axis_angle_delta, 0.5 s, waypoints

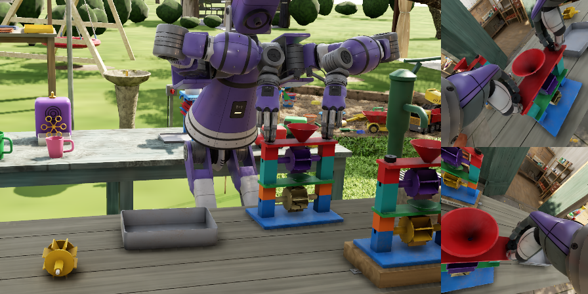R 524 -88 253, 1 1 -100, 89 -45 1, 26, tips 15 26 124, 24 67 126, 6 66 126, -10 40 66. L 522 93 252, 0 0 -100, -89 46 0, 27, tips 15 -25 124, 24 -67 125, 6 -67 125, -10 -40 66. Base. Camera 2098 -792 665, -91 32 -25, 32 95 4

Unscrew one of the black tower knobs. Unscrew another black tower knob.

right position: 0.0 0.0 0.0; rotation: -0.02 0.02 -1.00 18.1; gripper: 0.5; thumb: 0.1 1.4 -0.4; index: -0.1 -0.8 -0.2; middle: 0.0 -0.9 -0.3; ring: 0.0 0.0 -0.3
left position: 0.0 0.0 0.0; rotation: -0.02 0.00 -1.00 18.1; gripper: 2.3; thumb: 0.0 0.1 0.0; index: 0.0 1.0 0.0; middle: 0.0 0.2 0.0; ring: 0.0 0.0 -0.1
base: 0.0 0.0 0.0
